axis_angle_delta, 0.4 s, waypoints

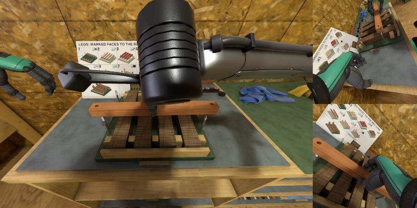R 423 9 544, 20 -1 -98, 98 4 20, 26, tips 15 26 124, 22 67 125, 5 68 125, -12 69 121, -27 65 109. L 474 390 558, 0 0 -100, -44 90 0, 55, tips 15 -12 124, 21 -82 126, 4 -81 125, -13 -82 122, -28 -84 109. Base. Head 0 26. Camera 191 0 742, 78 0 -63, 0 -100 0

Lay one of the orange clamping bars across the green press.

right position: 0.0 0.0 -1.1; rotation: -0.02 0.64 0.77 0.6; gripper: 1.2; thumb: 0.2 3.9 -1.8; index: -0.1 -2.3 -0.9; middle: 0.0 -1.4 -0.6; ring: 0.0 -0.4 -0.1; little: 0.0 0.0 0.0
left position: 0.0 0.0 0.0; rotation: -0.04 0.01 -1.00 0.5; gripper: 5.5; thumb: 0.0 0.1 0.0; index: 0.0 0.0 0.0; middle: 0.0 -0.1 0.0; ring: 0.0 0.0 0.0; little: 0.0 0.0 0.0
base: 0.0 0.0 0.0
